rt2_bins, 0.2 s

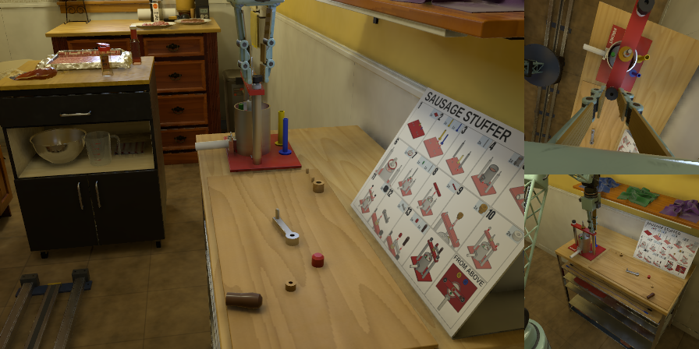R 829 220 1125, 0 0 -100, 98 18 0, 29. Base. Camera 656 -946 1378, 14 90 -41, 99 -16 -1

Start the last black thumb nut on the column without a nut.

0 128 128 128 127 128 64 254 128 128 128
